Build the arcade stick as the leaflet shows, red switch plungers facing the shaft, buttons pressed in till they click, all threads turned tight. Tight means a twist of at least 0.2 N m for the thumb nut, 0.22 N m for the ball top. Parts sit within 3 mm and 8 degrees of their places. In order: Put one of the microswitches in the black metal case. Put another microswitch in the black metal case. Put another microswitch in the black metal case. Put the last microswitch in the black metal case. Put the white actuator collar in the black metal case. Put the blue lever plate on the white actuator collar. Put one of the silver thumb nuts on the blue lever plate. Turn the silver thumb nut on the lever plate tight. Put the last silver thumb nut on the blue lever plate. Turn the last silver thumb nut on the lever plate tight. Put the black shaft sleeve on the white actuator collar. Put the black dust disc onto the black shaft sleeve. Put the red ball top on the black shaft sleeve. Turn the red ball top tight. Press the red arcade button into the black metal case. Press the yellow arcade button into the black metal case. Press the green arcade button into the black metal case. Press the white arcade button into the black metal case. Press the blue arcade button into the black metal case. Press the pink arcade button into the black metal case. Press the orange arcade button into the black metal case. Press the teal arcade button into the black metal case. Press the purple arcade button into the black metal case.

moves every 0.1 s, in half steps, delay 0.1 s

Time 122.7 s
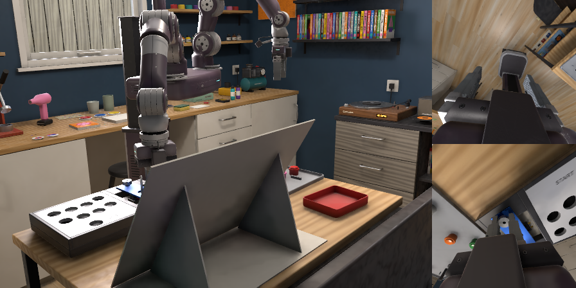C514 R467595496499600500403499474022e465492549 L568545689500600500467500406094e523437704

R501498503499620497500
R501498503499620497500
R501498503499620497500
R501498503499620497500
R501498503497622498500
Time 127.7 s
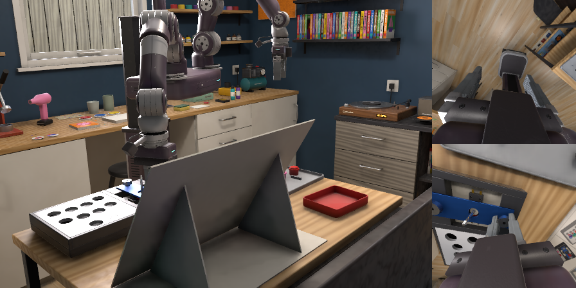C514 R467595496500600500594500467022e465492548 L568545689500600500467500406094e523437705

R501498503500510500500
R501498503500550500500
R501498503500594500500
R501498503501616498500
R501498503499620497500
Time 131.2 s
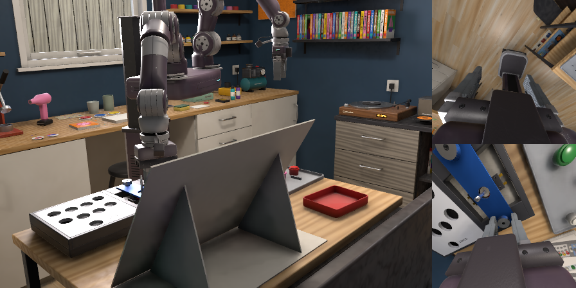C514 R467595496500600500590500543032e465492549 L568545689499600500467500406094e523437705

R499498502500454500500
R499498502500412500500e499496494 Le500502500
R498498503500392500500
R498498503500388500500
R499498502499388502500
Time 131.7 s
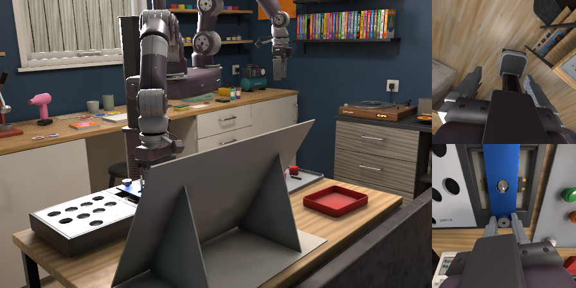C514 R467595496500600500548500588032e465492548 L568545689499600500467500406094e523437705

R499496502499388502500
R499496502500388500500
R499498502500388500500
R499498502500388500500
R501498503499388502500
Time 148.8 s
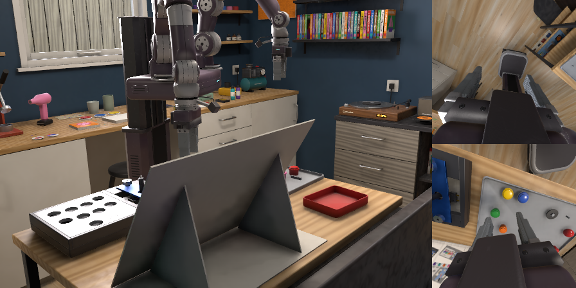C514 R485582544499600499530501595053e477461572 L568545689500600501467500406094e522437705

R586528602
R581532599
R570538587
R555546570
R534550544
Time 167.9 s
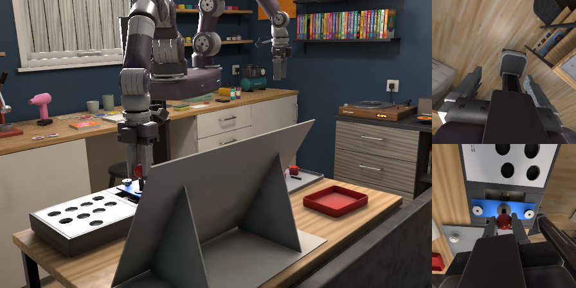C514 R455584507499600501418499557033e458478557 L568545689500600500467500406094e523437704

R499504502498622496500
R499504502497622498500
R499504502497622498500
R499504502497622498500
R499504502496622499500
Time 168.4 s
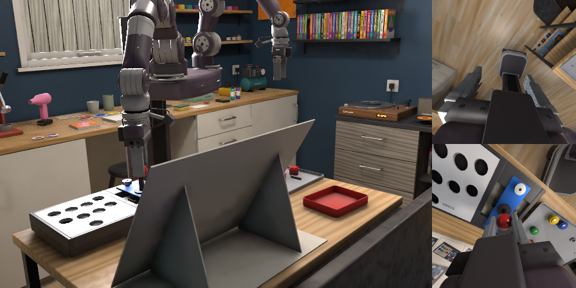C514 R454584508500600501513499599033e457478557 L568545689500600500467500406094e523437704

R498504503497622501500
R498504503497618501500
R499504504497596501500
R499502504499570502500
R499496504499540502500
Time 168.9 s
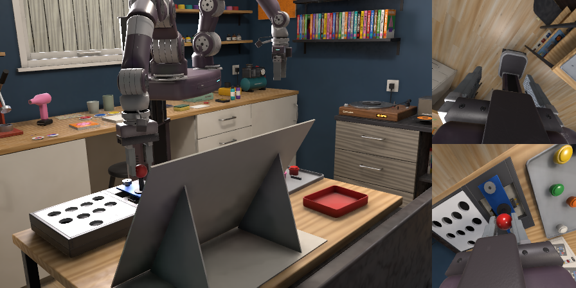C514 R455584508501600500589499545033e457478557 L568545689500600500467500406094e523437704

R499490504
hold
hold
hold
R499494504
R499496504499500502510
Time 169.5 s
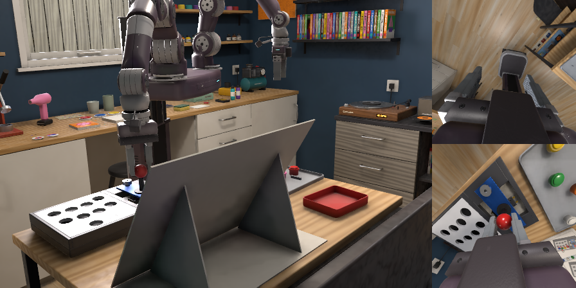C514 R455584508501600500594499534033e457477558 L568545689500600500467500406094e523437705

R498498503501500503509
hold
R499498502500500500500
R499498502500492500500
R499498502500452500500
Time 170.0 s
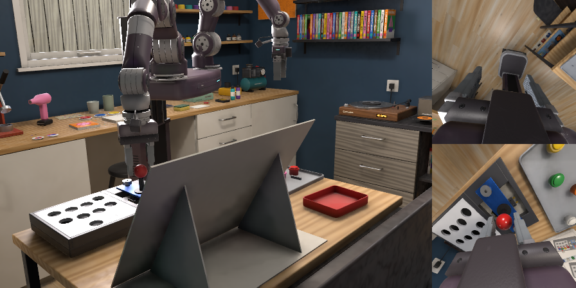C514 R454584508500600500594500534042e457478557 L568545689499600500467500406094e523437704

R502498501500408500500
R502498501500384500500
R501498503499380502500
R499498502499380502500
R499498502500380500500
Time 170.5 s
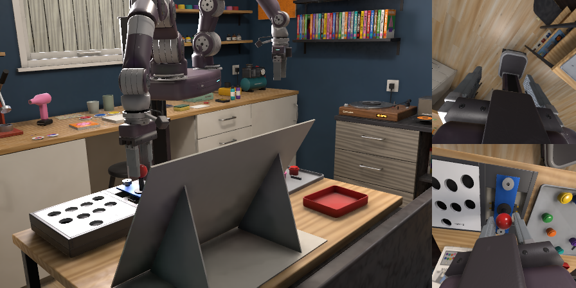C514 R455584508500600500533500594042e458478557 L568545689500600500467500406094e523437704

R499498502502380501500
R499498502500380500500
R499498502500378500500
R498498503499380502500
R501496503499380502500
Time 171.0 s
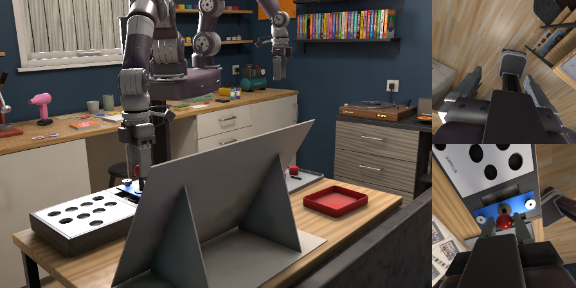C514 R455584507500600500431500572042e457478557 L568545689500600500467500406094e523437704

R501496503502380501500
R499498502502380501500
R499498502500380500500
R499498502499380502500
R499498502499380502500
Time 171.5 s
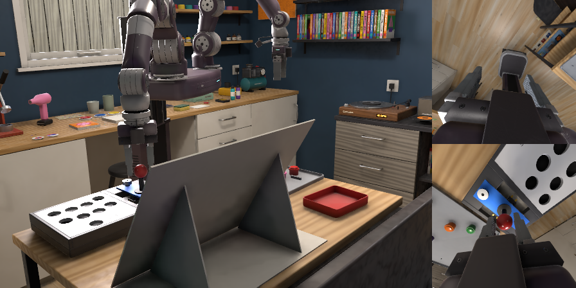C514 R455584507500600500404500472042e457478557 L568545689500600500467500406094e523437704

R501498503499378502500
R501496503500380500500
R499498502502380501500
R498498503499380502500
R498498503499380502500e501506506 Le500498500
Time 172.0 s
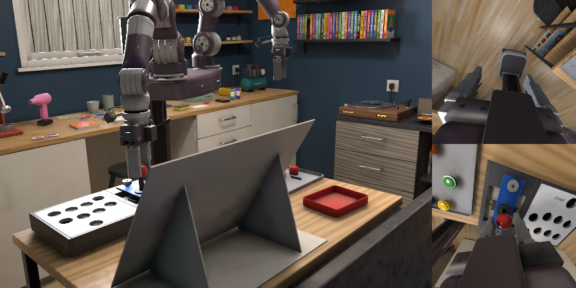C514 R455584507500600501482501402042e457478557 L568545689500600500467500406094e523437704

R501496503499380502500
R501498503500380500500
R499498502500384500500
R497498501499404502500
R499498502499430502460
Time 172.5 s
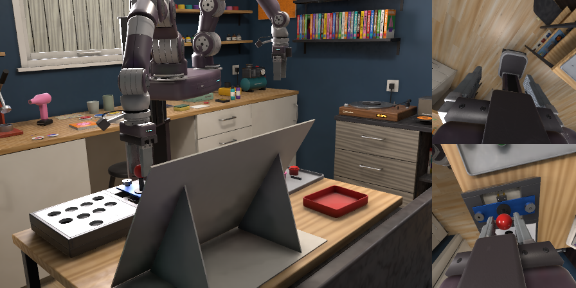C514 R455584507500600500578500437042e457478558 L568545689500600500467500406094e523437704

R501498503500462500460
R501498503500486500464
hold
R501498503500510500500
R501498503500550500500
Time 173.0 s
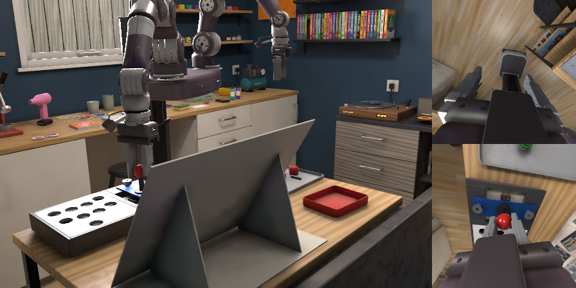C514 R455584507500600500590500457033e458478558 L568545689500600500467500406094e523437704

R501498503500594500500
R501498503499616497500
R501498503499620497500
R501498503499620497500
R501498503498620499500
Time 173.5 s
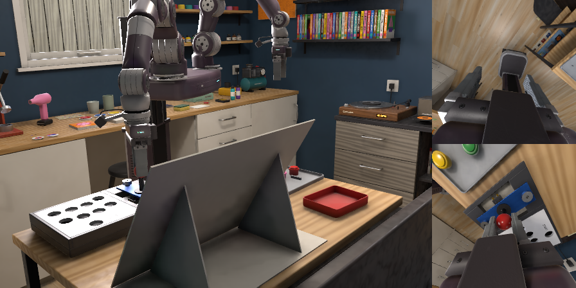C514 R455584507500600500524500403033e458478558 L568545689500600500467500406094e523437704

R501498503498622499500
R501498503498622499500
R501498503498620499500
R501498503498620499500
R501498503498620499500
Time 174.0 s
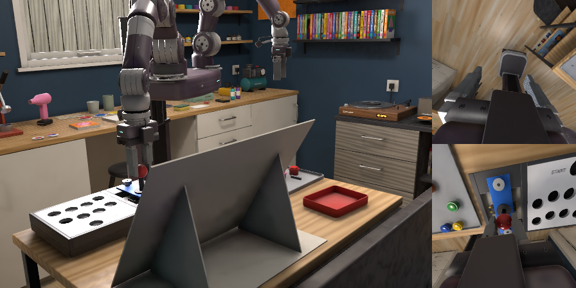C514 R455584507500600500424500435033e458478558 L568545689500600500467500406094e523437704

R501498503498620499500
R501498503499620497500
R501498503499622497500
R501498503499622497500
R501498503499620497500
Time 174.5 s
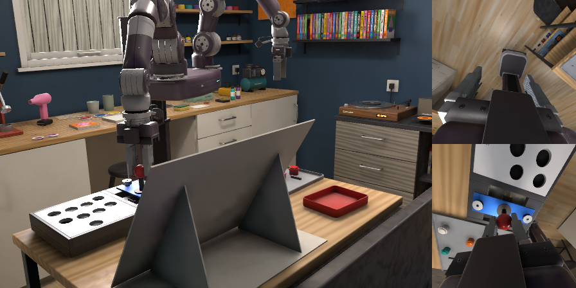C514 R455584507499600500407499538033e458478558 L568545689500600500467500406094e523437704

R501498503499620497500
R501498503498620496500
R501498503497620498500
R501498503497622498500
R501498503497622498500
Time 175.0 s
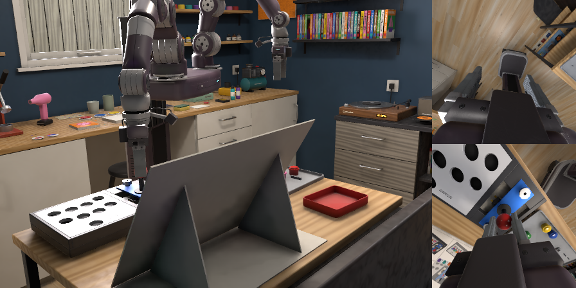C514 R455584508499600501491499600033e458478557 L568545689500600500467500406094e523437704

R501498503498620499500
R501498503498620499500
R501498503497618501500
R501498503497596501500
R501498503498570499500
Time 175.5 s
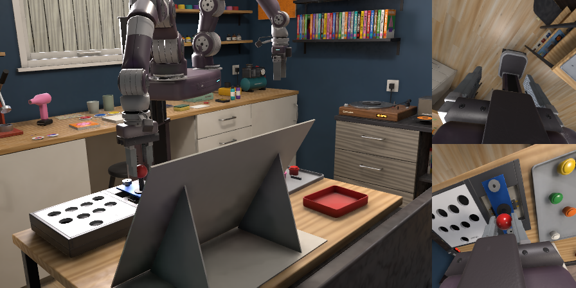C514 R455584508500600501583500555033e457478557 L568545689500600500467500406094e523437704

R501498503500538500500
R501498503500514500500
hold
hold
R501498503500500500510
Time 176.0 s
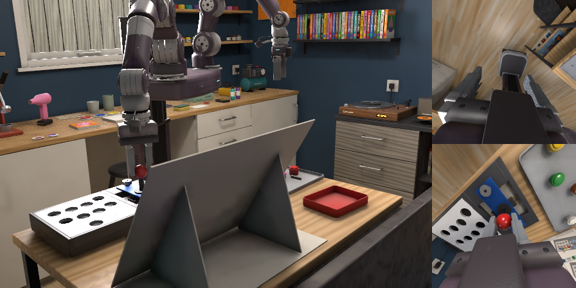C514 R455584507500600500594500534033e457478557 L568545689500600500467500406094e523437704

R501498503500500500509
hold
hold
R499498502500472500500
R499498502499426502500
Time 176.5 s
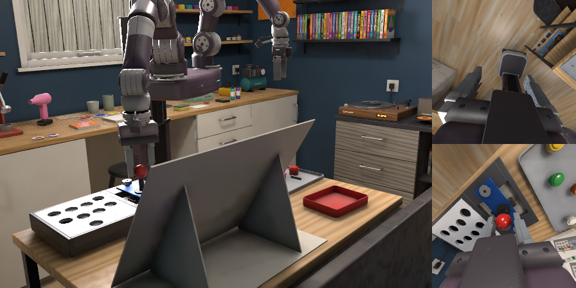C514 R455584508500600500594500535042e458478557 L568545689500600500467500406094e523437704

R499496502499392502500
R499496502500382500500
R499498502500380500500
R499498502500380500500
R499498502500380500500
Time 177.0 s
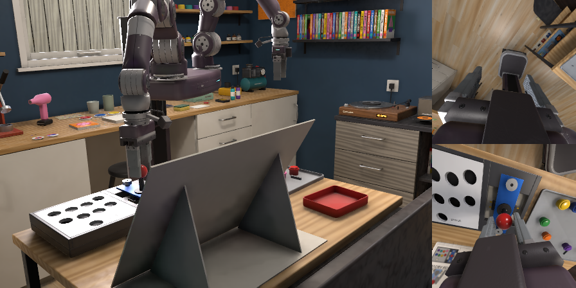C514 R455584507500600500522500597042e458478557 L568545689500600500467500406094e523437704

R499498502499380502500
R499498504499380502500
R499496504502380501500
R499498502502380501500
R499498502500380500500
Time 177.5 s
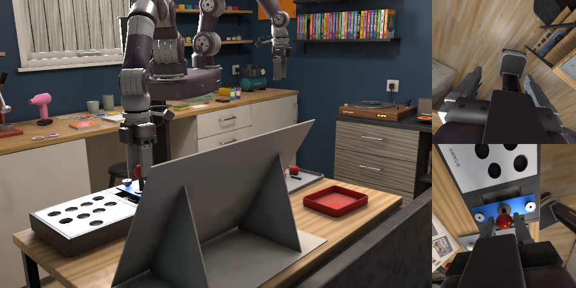C514 R455584508500600500424500564042e458478557 L568545689500600500467500406094e523437704

R499498502500380500500
R499498502499378502500
R501498503499378502500
R501496503499380502500
R499498502499380502500
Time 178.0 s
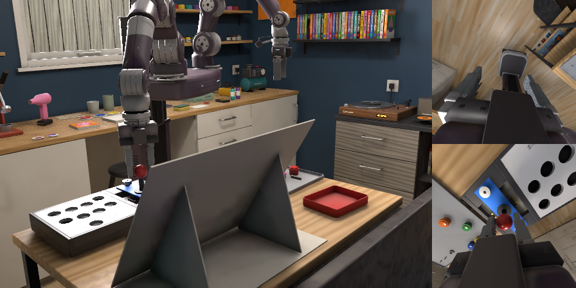C514 R455584507500600500408500461042e457478557 L568545689500600500467500406094e523437704

R499498502502380501500
R498498503502380501500
R501498503499380502500
R499498502499380502500
R501496503499380502500
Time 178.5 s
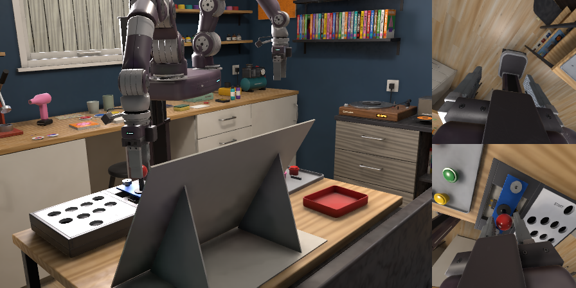C514 R455584507500600500493500400042e457478557 L568545689500600500467500406094e523437704

R499496502500380500500
R499498502500380500500
R498498503500392500500
R499498502499416502500
R499498502499448502460
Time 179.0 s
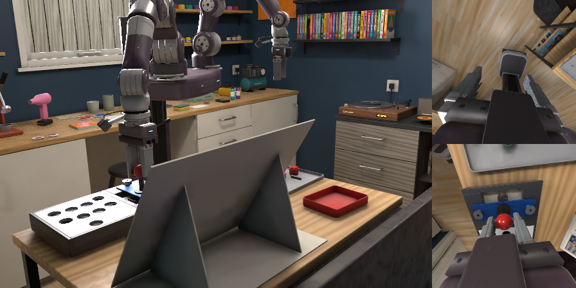C514 R455584507500600500582500443042e457478557 L568545689500600500467500406094e523437704

R501498503500476500460
R501496503500494500467
hold
R501498503500528500500
R501498503500574500500
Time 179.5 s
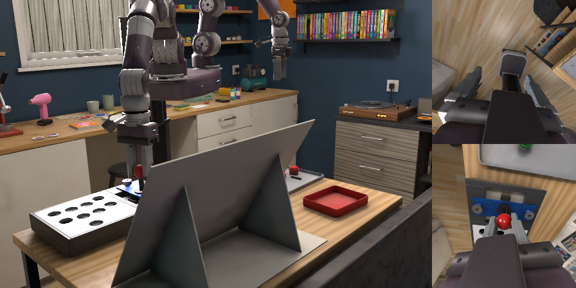C514 R454584507500600500590500456032e458478557 L568545689500600500467500406094e523437704

R501498503499608497500
R501498503499620497500
R501498503499620497500
R501498503498620499500
R501498503498620499500
